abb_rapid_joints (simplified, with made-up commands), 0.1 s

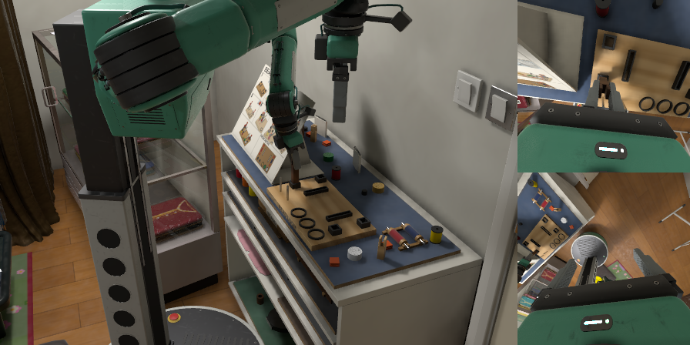R joints 132 61 -110 116 -65 97 -126, 467 -306 559, 0 0 -100, 0 -100 0, 110. L joints 70 60 -123 132 32 -69 121, 345 283 115, 20 10 -98, 48 -88 1, 17. Torso joints 798. Base. Camera 460 -1191 911, -13 86 -49, 99 14 -2
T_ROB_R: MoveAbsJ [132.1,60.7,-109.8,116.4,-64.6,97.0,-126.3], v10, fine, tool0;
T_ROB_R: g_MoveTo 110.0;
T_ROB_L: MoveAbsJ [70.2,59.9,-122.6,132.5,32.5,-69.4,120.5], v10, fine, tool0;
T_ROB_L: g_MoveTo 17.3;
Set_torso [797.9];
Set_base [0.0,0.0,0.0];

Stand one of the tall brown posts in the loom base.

T_ROB_R: MoveAbsJ [132.0,60.6,-109.8,116.2,-64.6,97.0,-126.3], v10, fine, tool0;
T_ROB_L: MoveAbsJ [69.5,59.4,-122.6,131.5,32.1,-68.9,120.6], v40, fine, tool0;
T_ROB_L: g_MoveTo 8.7;
